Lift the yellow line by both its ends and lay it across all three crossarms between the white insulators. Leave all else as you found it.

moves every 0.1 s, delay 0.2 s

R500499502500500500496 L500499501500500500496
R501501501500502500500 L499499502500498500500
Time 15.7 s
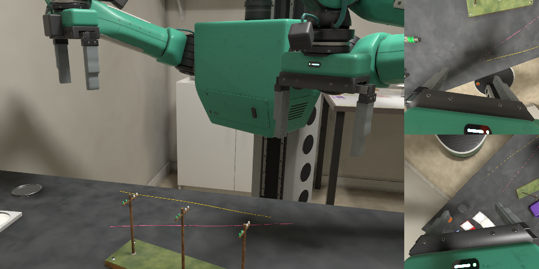C516 R448521409500600500568500426110e416481496 L547538369501600501433500574110e638500367

R503503501500504500491 L497499504500494500492
R506507501500507500500 L495500507500489500500
R509510501500509500492 L492500509500484500492
R510511500500511500500 L491501509500482500500
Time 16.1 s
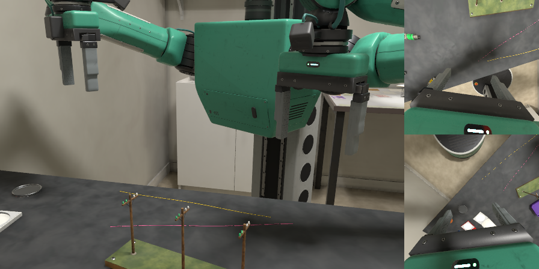C516 R449522409500600500565500424098e416481495 L546539370501600501428500569098e638499367

R510511500499511500492 L491501509500482500492
R510511500499511500500 L491502509500482500500
R510511501500511500492 L491503509499482500492
R509512500500512500500 L492504508500482501500e491491498
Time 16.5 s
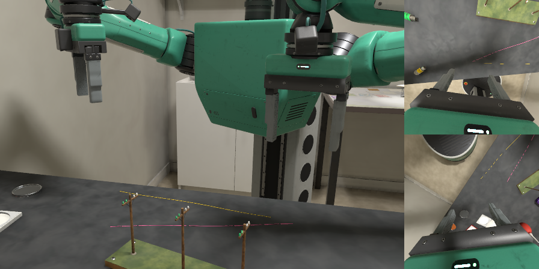C516 R453528409500600500551500414082e416482494 L542540374501600501412500548082e634496366

R509512500500512500492 L492504508500482501491
R509512501500511500500 L493505508500482500500
R508513501500511500491 L493506508500482500492
R508513500500511500500 L493506507500482500500
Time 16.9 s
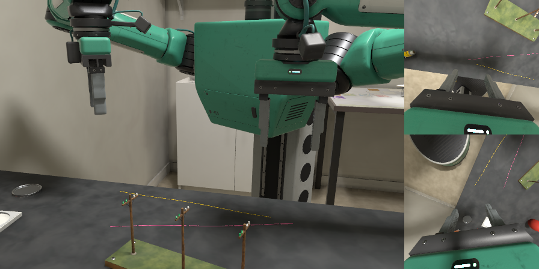C516 R457533408500600500535500406066e417483492 L539542377500600500402500522065e631492365

R508513500499511499492 L493507507500482501492
R507513500499511499500 L494508507500482501500
R506513501500512500492 L494509506500482500492
R507513501500512500500 L495509505500482500500
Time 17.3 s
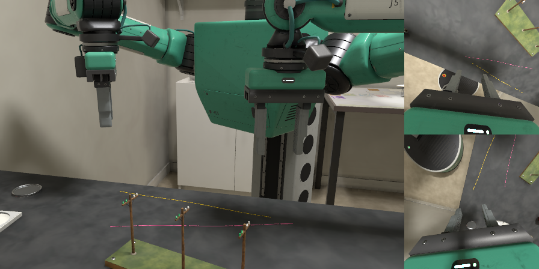C516 R460539408500600500519500402049e417485490 L536545379500600501400500494049e627490363

R507514501500511500492 L496509505500482500492
R506514501500511500500e502502496 L496510505500482500500
R505514501500511500493 L496510505500482500493
R504513501500511500500 L497510504499482501500
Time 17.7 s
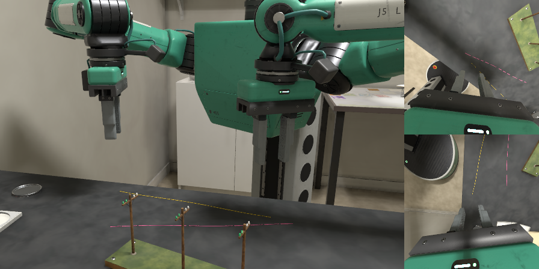C516 R463546407500600500502500400033e418487489 L534550381501600501406501467033e625489362

R504514501500511500500 L497510503499481501500
R504515501499511500500 L498510503500481500500
R504515501499511500500 L498511503500482500500e495506496
R503514501500512500500 L498511503500482500500e496511495
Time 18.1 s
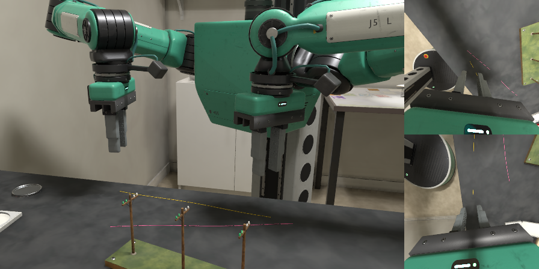C516 R465552407500600500485500401026e418488487 L532555382500600500419500442026e622489361

R503514500500512500500 L499511503500482500500
R503513500500510500500 L499510502500484500500
R502511501500508500500 L498508502500486501500
R501508502500506500500 L499505502500489500500
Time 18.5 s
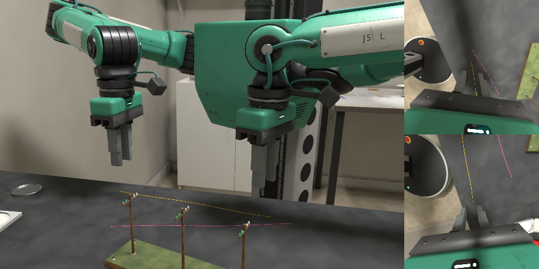C516 R466559407500600500468500405026e418490486 L532560383500600500437500422026e621492360

R501505502500505500500 L500503502500493500500
R501502501499503500500 L500502501499496500500
hold
hold
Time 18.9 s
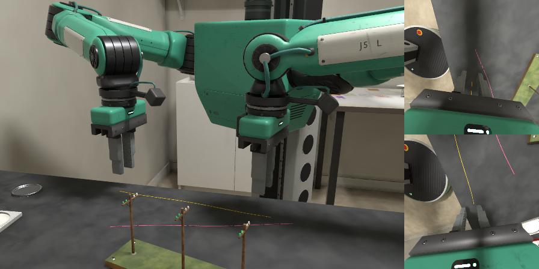C516 R467563407500600500459500409026e419492485 L531563383500600500449500414026e620493359

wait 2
L500498502
R500499502
L500498502
R500498502
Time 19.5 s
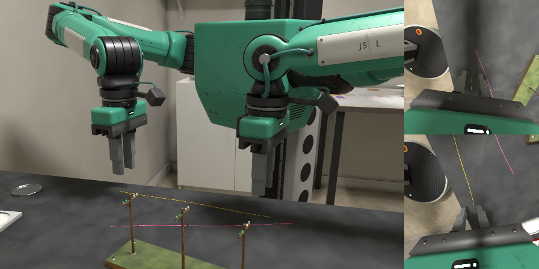C516 R467563407500600500459500409026e418492485 L531563383500600500450500413026e619493359

hold
hold
R500507500500500500496 L501507500500500500497
R500515498500500500491 L502515499500501500494
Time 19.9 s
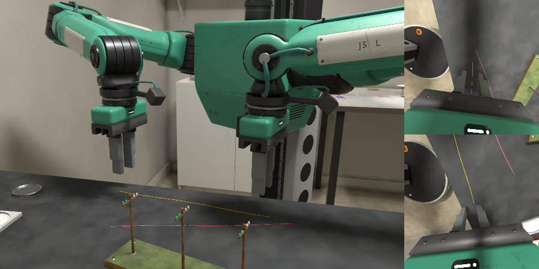C516 R467562407500600500459500409026e418492485 L531562383500600500450500413026e619493359

R500519497 L502521499
R500519498 L502521499500501500500e499515497
R500516500 L502517500
R500511501 L501512501
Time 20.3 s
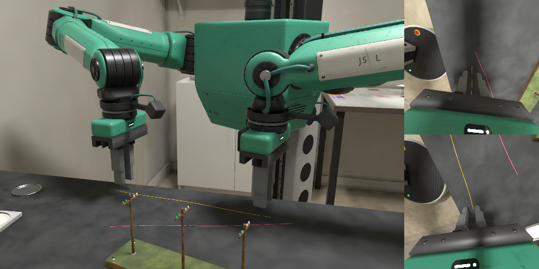C516 R467569406500600500459500409017e419495484 L532570383500600500449500414020e619495358

R500507501 L500507501
R500504501 L500504501
L500502501
L500501501500501500500
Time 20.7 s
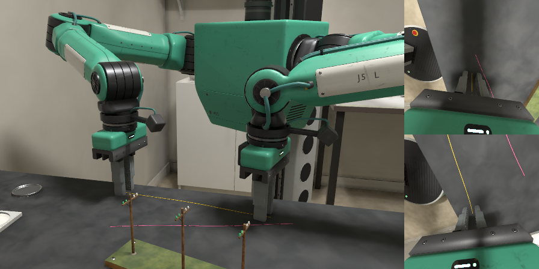C516 R467574406500600500459500409017e419498483 L532575382500600500449500414020e619499358

hold
R501501501500500500483 L500501501500500500480
hold
hold
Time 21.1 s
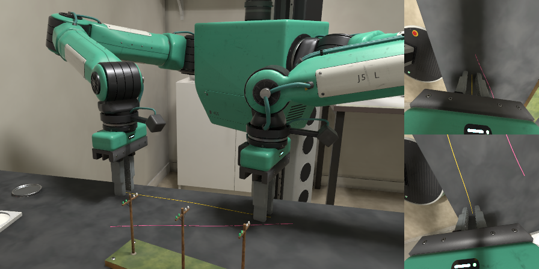C516 R467574406500600500459500409015e419498483 L532575382500600500448500415019e619499358

hold
R500499501 L500499500
R500494501e501494500 L499494500
R500486501 L499486501
R500478501 L500478502
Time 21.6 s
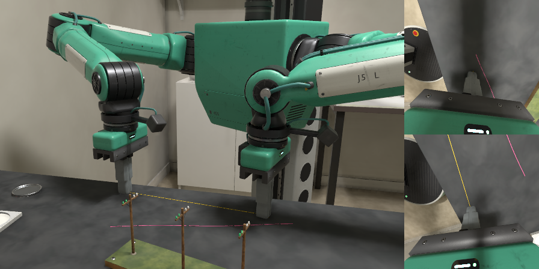C516 R467574406500600500459500409000e419498483 L532575383501600500448501415000e619499358

R500476502 L501476502
R500477501 L500477501
R500484501 L500483501
R500492501 L500492501
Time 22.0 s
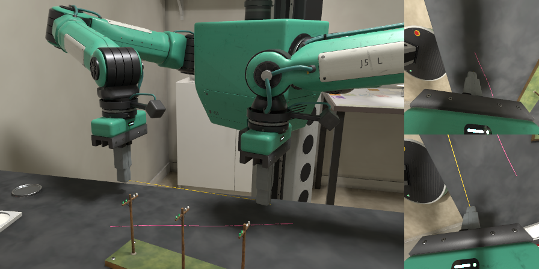C516 R467566406500600500459500409000e419494484 L532567382500600500448500415000e620497358

hold
hold
R501491498 L500491497
R501482495500501500500 L500481492
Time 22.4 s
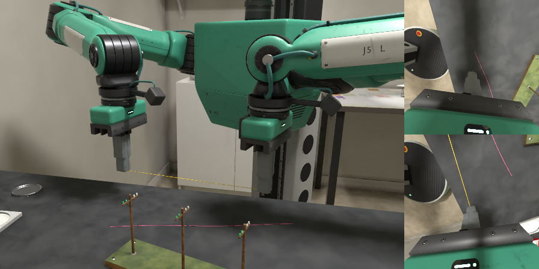C516 R467562406500600500459500409000e419492484 L532563382500600500448500415000e621496359

R502472491 L500471486500499500500
R502465488500501500500 L499465482
R502463483500502500500 L499464477500499500500e503491503
R502467479500502500500 L499467472e502491503
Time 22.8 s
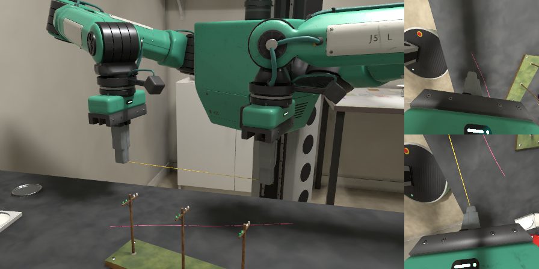C516 R467555403500600500458500409000e421489483 L532556379500600500449500414000e623496360

R502475473 L500475466499499500500
R502484468500501500500 L500483461499499500500
R503492464499502500500 L500491458
R503497463499502500500 L499497456500499500500
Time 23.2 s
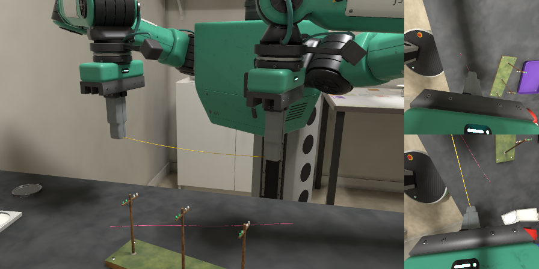C516 R468541393500600500456500410000e428484477 L531542366500600500450500414000e624493361

R503499463 L499500456
R503500464499501501500 L500500457499499500500
R502501468499502501500 L500500462e491496497
R502502473 L500501469499499500500
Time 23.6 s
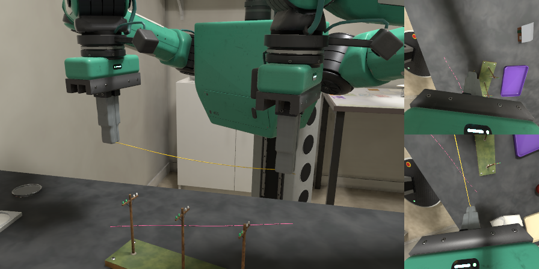C516 R470539377501600500454501411000e440486465 L531541346500600501451501413000e623494360

R501503481 L499501477
R501503487 L499502484
R500501494 L499501493
hold
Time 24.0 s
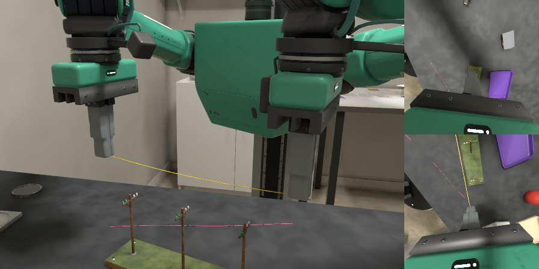C516 R470540364500600500453500412000e452490456 L531541332500600501452501412000e620493359

hold
hold
R500499501500501500500
R499501500 L500501501
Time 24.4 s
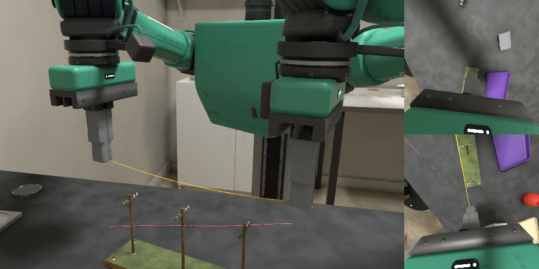C516 R471541362500600500453500412000e454491455 L530542330500600500452500412000e619493359

R498505497 L500504501
R498508497 L500507501
R500509499 L500508501
R501510500 L499509502
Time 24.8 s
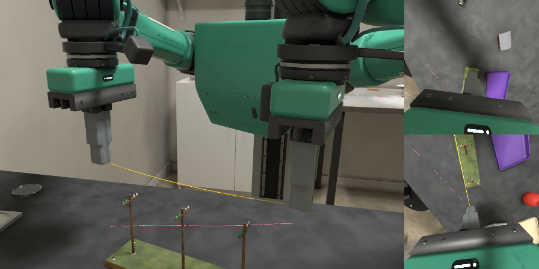C516 R470542361500600500452500412000e455492454 L530543330500600500452500412000e619493359

R501511501 L499510502
R501512501 L499513502
R502514501 L498514502
R503515501 L497514503
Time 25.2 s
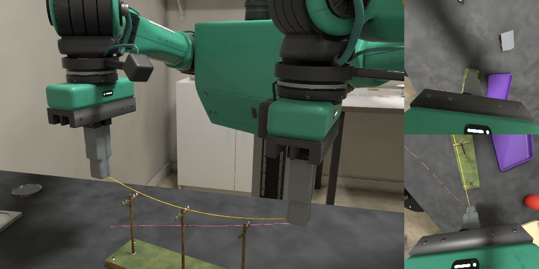C516 R470547360500600500452500412000e456494453 L530548330500600500452500412000e619494358

R504515500 L496515503
R505514499 L495514504e494498498
R507512498 L494512505e493497498
R507509498 L493508505e492500497
